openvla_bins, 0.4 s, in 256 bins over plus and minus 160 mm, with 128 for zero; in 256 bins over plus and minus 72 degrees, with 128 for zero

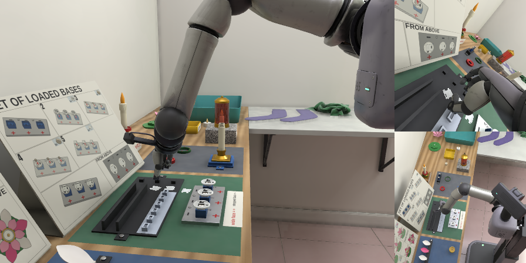R -105 112 812, -21 93 31, -2 -32 95, 16, tips 14 20 90, 14 60 91, 6 36 63, -8 34 56. Base. Camera 353, -1 -97 -25

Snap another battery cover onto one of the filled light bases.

129 141 130 121 167 123 50 128 128 128 128 128 128 128 128 128 128 128 128 128 128 128
